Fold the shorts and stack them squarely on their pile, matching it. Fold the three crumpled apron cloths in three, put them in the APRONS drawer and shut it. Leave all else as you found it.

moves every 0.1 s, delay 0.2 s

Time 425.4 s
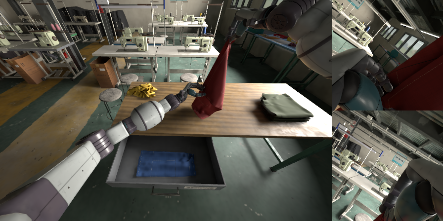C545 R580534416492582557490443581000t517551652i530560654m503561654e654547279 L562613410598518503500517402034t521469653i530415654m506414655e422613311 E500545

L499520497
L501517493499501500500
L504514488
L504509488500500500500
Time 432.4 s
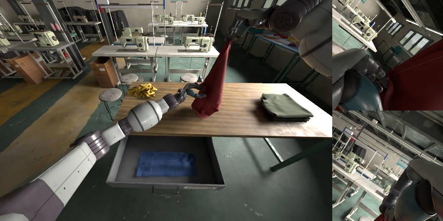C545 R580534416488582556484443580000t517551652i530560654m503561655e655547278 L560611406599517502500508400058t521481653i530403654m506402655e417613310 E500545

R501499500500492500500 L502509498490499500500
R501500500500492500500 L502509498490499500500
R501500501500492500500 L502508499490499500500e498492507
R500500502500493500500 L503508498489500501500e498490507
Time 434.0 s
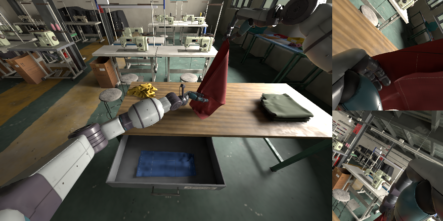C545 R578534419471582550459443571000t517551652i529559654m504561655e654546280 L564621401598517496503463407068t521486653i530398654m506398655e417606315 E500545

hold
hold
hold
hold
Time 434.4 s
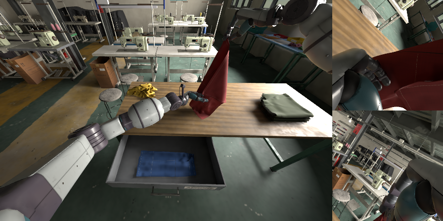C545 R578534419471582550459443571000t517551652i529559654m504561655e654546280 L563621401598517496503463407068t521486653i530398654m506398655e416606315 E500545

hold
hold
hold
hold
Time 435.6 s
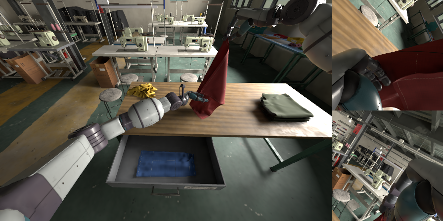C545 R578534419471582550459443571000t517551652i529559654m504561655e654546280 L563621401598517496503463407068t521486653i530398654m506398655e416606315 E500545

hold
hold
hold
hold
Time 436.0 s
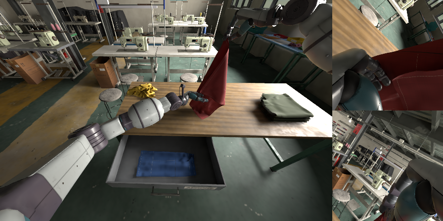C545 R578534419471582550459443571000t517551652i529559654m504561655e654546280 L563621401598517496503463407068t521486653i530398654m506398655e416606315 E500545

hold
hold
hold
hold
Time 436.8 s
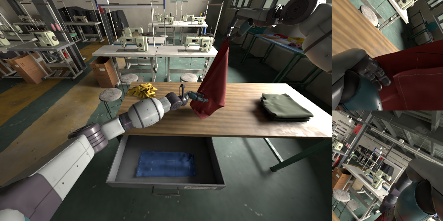C545 R578534419471582550459443571000t517551652i529559654m504561655e654546280 L563621401598517496502463407068t521486653i530398654m506398655e416606315 E500545

hold
hold
hold
hold
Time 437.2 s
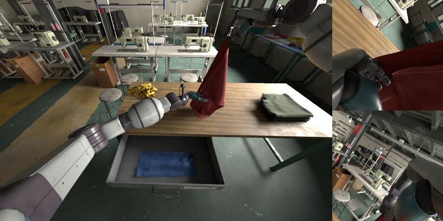C545 R578534419471582550459443571000t517551652i529559654m504561655e654546280 L563621401598517496502463407068t521486653i530398654m506398655e416606315 E500545

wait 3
L500500501
L500500503
L500500506
L501500508
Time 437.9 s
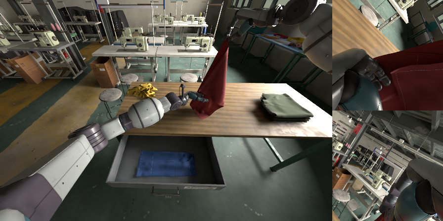C545 R578534419471582550459443571000t517551652i529559654m504561655e654546280 L563621401598517496503463407068t521486653i530398654m506398655e417606315 E500545

L501499508
L501499508
L500499509
L501499509
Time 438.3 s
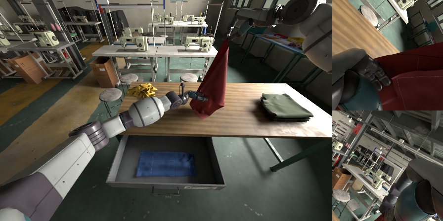C545 R578534419471582550459443571000t517551652i529559654m504561655e654546280 L564621404598517496502463407068t521486653i530398654m506398655e418604317 E500545

L501499509
L501500508
L500500506
L500500505
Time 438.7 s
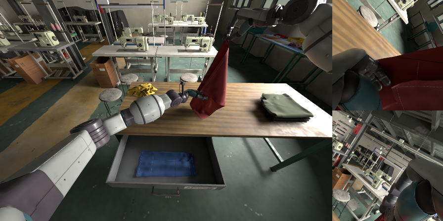C545 R578534419471582550459443571000t517551652i529559654m504561655e654546280 L564620408598517496502463407068t521486653i530398654m506398655e419601319 E500545

hold
hold
hold
hold
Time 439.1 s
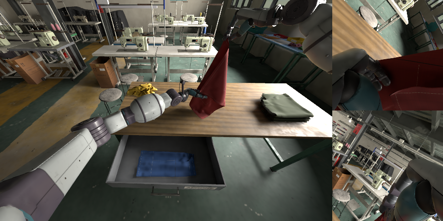C545 R578534419471582550459443571000t517551652i529559654m504561655e654546280 L564620410598517496502463407068t521486653i530398654m506398655e420600320 E500545

hold
hold
hold
hold
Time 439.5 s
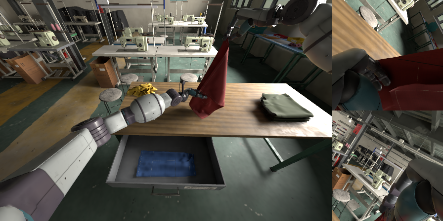C545 R578534419471582550459443571000t517551652i529559654m504561655e654546280 L564620410598517496503463407068t521486653i530398654m506398655e420600320 E500545

hold
hold
hold
hold
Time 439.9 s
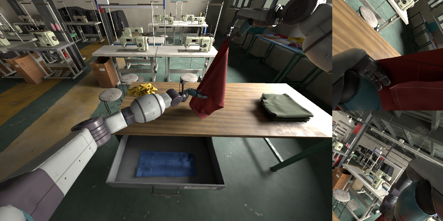C545 R578534419471582550459443571000t517551652i529559654m504561655e654546280 L564620410598517496503463407068t521486653i530398654m506398655e420600320 E500545

hold
hold
hold
hold
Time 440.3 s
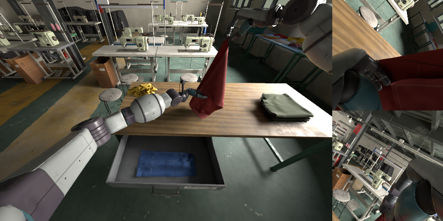C545 R578534419471582550459443571000t517551652i529559654m504561655e654546280 L564620410598517496503463407068t521486653i530398654m506398655e420600320 E500545

hold
hold
hold
hold
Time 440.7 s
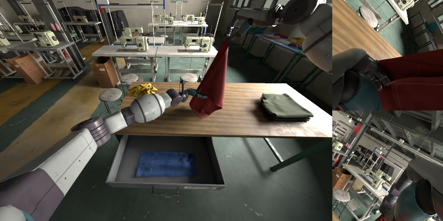C545 R578534419471582550459443571000t517551652i529559654m504561655e654546280 L564620410598517496503463407068t521486653i530398654m506398655e420600320 E500545

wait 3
L500499503e501496502
L500498506e502494504
L501495509500499500500e503491506
L501495509e504491506
L501491508e502491505
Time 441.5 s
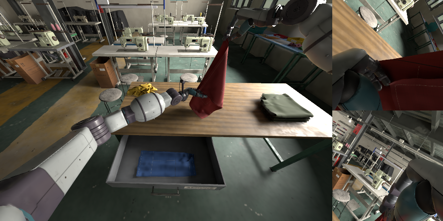C545 R578534419471582550459443571000t517551652i529559654m504561655e654546280 L564620412598517496503463407068t521486653i530398654m506398655e421599320 E500545

L500491504e501494504
L500490502e500496503
L500486502
L500484501
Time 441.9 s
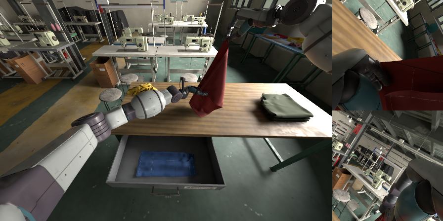C545 R578534419471582550459443571000t517551652i529559654m504561655e654546280 L565617414598517497503463407068t521486653i530398654m506398655e421596322 E500545

L500485500
L500488500
L500491501
hold
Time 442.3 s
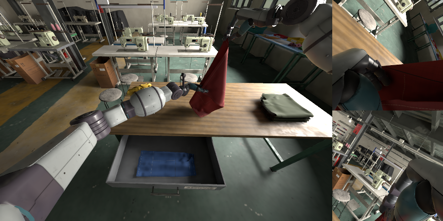C545 R578534419471582550459443571000t517551652i529559654m504561655e654546280 L565611415598517497503463407068t521486653i530398654m506398655e421594323 E500545

L500498500
hold
hold
hold
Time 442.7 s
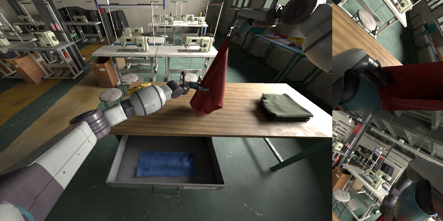C545 R578534419471582550459443571000t517551652i529559654m504561655e654546280 L565609415598517497503463407068t521486653i530398654m506398655e421593324 E500545

hold
hold
hold
hold
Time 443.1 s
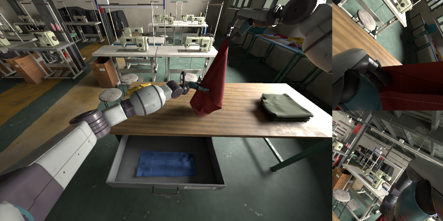C545 R578534419471582550459443571000t517551652i529559654m504561655e654546280 L565609415598517497503463407068t521486653i530398654m506398655e421593324 E500545

hold
hold
hold
hold
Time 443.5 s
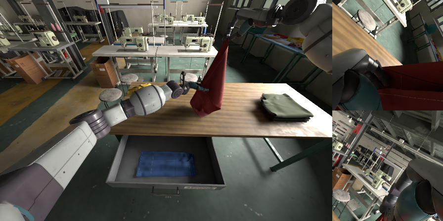C545 R578534419471582550459443571000t517551652i529559654m504561655e654546280 L565609415598517497503463407068t521486653i530398654m506398655e421593324 E500545

Lt500496500i500502500m500502500
Lt500493500i500505500m500505500
Lm500505500
L500501500t500495500i500505500m500505500
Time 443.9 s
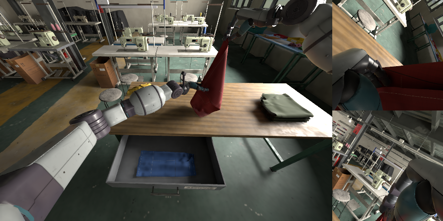C545 R578534419471582550459443571000t517551652i529559654m504561655e654546280 L565609415598517497503463407065t521484653i530399654m506399655e421593324 E500545

Lt500497500i500504500m500505500
Lt500497500i500504500m500505500
Lt500497500i500504500m500505500
Lt500497500i500504500m500505500
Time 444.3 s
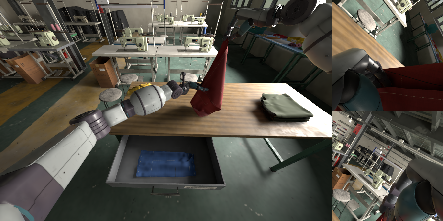C545 R578534419471582550459443571000t517551652i529559654m504561655e654546280 L565609415598517497503463407052t521478653i530405654m506406655e421593324 E500545

Lt500496500i500504500m500505500
Lt500496500i500504500m500505500
Lt500496500i500504500m500505500
Lt500496500i500504500m500505500
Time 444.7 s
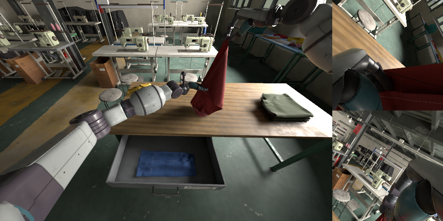C545 R578534419471582550459443571000t517551652i529559654m504561655e654546280 L565609415598517497503463407043t521475653i530410654m506412655e421593324 E500545

Lt500496500i500504500m500505500
Lt500496500i500504500m500505500
Lt500496500i500504500m500506500
Lt500496500i500504500m500506500
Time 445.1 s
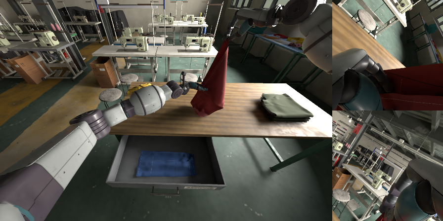C545 R578534419471582550459443571000t517551652i529559654m504561655e654546280 L565609415598517497503463407033t521470653i530415654m506418655e421593324 E500545

Lt500496500i500504500m500506500
Lt500496500i500504500m500506500
Lt500496500i500504500m500506500
Lt500495500i500504500m500506499
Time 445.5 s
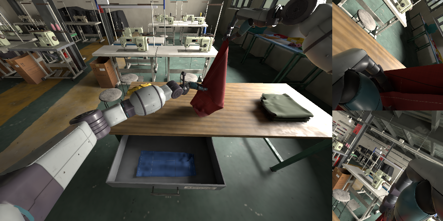C545 R578534419471582550459443571000t517551652i529559654m504561655e654546280 L565609415598517497503463407022t522465653i530420654m506425655e421593324 E500545

Lt500495500i500504500m500506499
Lt500495500i500504500m500505500
Lt500495500i500504500m500504500
Lt500495500i500504500m500505500
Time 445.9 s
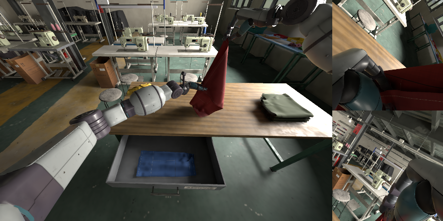C545 R578534419471582550459443571000t517551652i529559654m504561655e654546280 L565609415598517497503463407010t522460653i530425654m506433654e421593324 E500545

Lt500495500i500504500m500505500
Lt499495500i500504500
Lt499495500i500505500
Lt500495500i500505500
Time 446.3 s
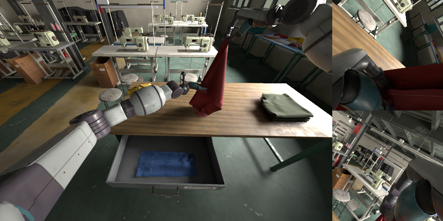C545 R578534419471582550459443571000t517551652i529559654m504561655e654546280 L565609415598517497503463407000t522454653i530430654m506439655e421593324 E500545

Lt500493499i500505500
Lt500492499i500506499
Lt500491497i500505498m500503498
Lt502477492i499514494m501508496
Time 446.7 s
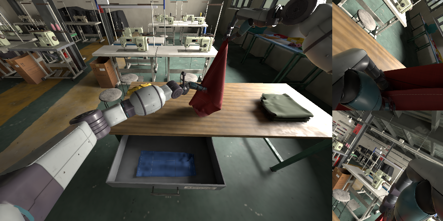C545 R578534419471582550459443571000t517551652i529559654m504561655e654546280 L565609415598517497503463407000t521452654i530434655m506438655e421593324 E500545

Lt504464484i498522490m501513493
Lt505460481i498526488m502514492
hold
Li496523488m504512493
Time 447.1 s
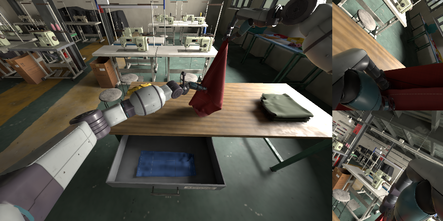C545 R578534419471582550459443571000t517551652i529559654m504561655e654546280 L565609415598517497503463407000t521449654i533436655m504439655e421593324 E500545

L500500501i497524488
L501500501
hold
Lm500514492
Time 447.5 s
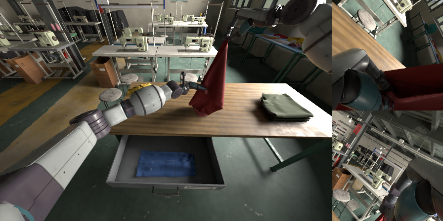C545 R578534419471582550459443571000t517551652i529559654m504561655e654546280 L565609415598517497503463407000t521448654i531436655m507438655e421593324 E500545

hold
L500501500
L501500500
hold
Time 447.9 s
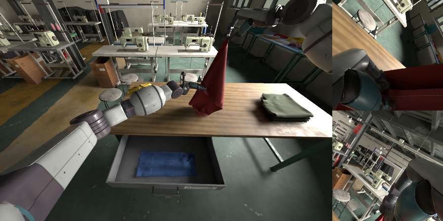C545 R578534419471582550459443571000t517551652i529559654m504561655e654546280 L565610415599517497503463407000t522449654i531435655m510438655e421593324 E500545

L503500499
hold
L502502500
L502500500
